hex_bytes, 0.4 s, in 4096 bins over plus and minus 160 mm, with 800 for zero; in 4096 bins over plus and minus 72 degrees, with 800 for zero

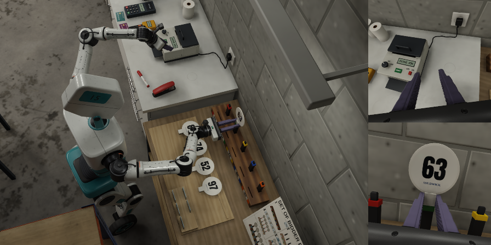R 378 1904 1041, 95 -1 30, 30 0 -95, 25. L -24 1698 1416, 48 79 39, 62 0 -78, 44. Base. Camera 2058, 4 88 48, 100 -4 0

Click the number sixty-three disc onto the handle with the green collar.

7DA7FC800800800800FFF800800800800800800A7D800800800
